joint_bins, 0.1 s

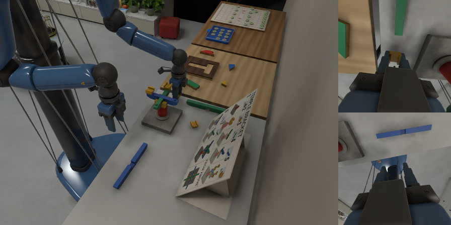R joints -10 -25 122 0 -97 21, 277 -180 179, 0 0 -100, -19 -98 0, 46. L joints -4 5 69 0 -74 -11, 441 188 36, 0 0 -100, -26 -96 0, 29. Torso joints 839. Base. Camera 590 -707 842, -14 68 -72, 97 22 2

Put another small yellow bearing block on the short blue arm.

128 128 128 128 128 128 126 126 130 139 128 116 131 50 128 128 128 128
